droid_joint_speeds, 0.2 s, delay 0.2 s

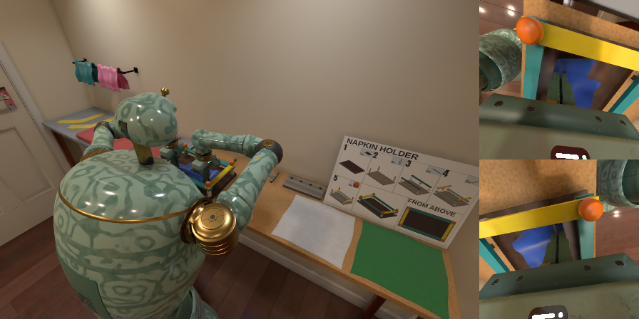R joints 115 4 -95 101 128 -100 37, 432 57 58, 1 0 -100, -100 -1 -1, 2. L joints 101 62 -81 130 129 -117 18, 433 249 56, 1 0 -100, 100 2 1, 2. Torso joints 174. Base. Camera -130 -466 687, 70 43 -57, 52 -85 0

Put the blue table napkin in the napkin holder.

[-0.01, 0.01, 0.00, 0.01, -0.02, 0.01, 0.00, 0.85, -0.02, 0.01, 0.00, 0.00, -0.02, 0.01, -0.01, 0.85, 0.000, 0.000, 0.000, 0.00]
